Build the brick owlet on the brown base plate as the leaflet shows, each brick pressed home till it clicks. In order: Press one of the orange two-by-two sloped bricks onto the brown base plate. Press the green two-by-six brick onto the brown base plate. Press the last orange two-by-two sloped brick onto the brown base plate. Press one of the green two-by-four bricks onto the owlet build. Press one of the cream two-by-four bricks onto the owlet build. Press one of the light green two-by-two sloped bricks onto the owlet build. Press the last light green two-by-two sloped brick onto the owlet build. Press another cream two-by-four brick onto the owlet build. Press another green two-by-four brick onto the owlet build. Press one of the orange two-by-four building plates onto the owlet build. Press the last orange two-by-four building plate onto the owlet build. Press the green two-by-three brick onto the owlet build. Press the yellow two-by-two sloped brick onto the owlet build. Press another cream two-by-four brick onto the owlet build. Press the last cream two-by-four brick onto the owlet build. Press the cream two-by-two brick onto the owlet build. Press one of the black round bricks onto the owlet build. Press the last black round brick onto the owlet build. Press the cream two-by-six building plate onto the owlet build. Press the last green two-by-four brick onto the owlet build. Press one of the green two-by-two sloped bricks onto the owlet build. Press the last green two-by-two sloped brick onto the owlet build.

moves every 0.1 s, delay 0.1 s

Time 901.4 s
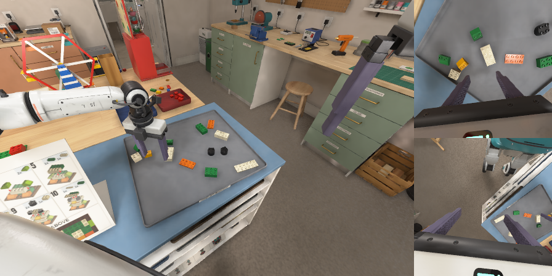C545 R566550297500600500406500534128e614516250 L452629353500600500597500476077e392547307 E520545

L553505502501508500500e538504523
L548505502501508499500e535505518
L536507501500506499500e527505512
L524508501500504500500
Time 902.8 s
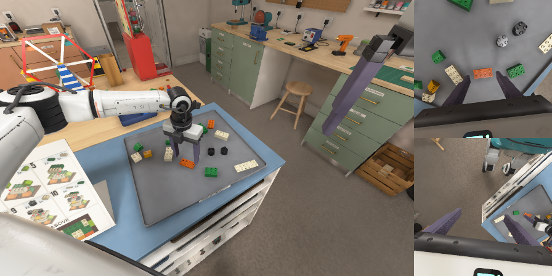C545 R566550297500600500406500534128e614516250 L479633353500600500592500462077e414550319 E520545

L500517500
L500517500
L500512500
L500507500
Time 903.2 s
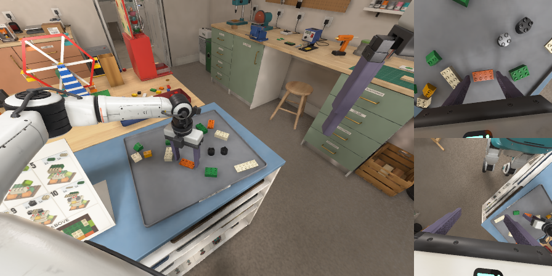C545 R566550297500600500406500534128e614516250 L479640353499600500592500461077e416553319 E520545

L500504500
hold
hold
L500499500500500499460
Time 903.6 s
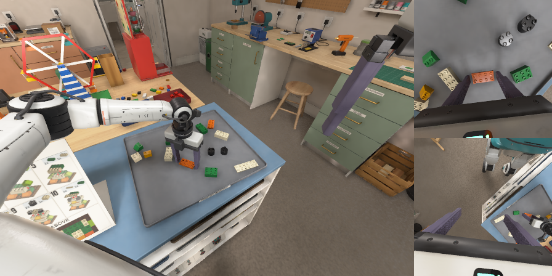C545 R566550297500600500406500534128e614516250 L479642353499600500592500461077e416554319 E520545

L500499500500500499460
L500500500500500500460
hold
hold
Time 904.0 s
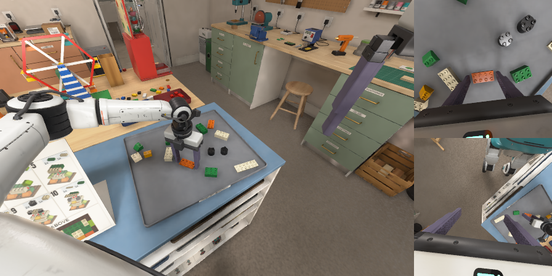C545 R566550297500600500406500534128e614516250 L479642353500600500592500461077e416554319 E520545

hold
L500500500500500500460
L500500500500500500490
L500500500500500500490
L500500500500500500490
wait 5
L500493500
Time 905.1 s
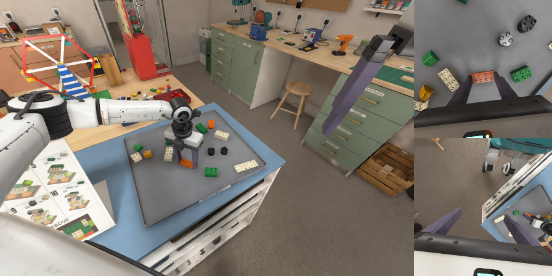C545 R566550297500600500406500534128e614516250 L479642353500600500592500461063e416554319 E520545

L499486500
L492476500500501500500
L482471500500502500500
L466478501500504500500
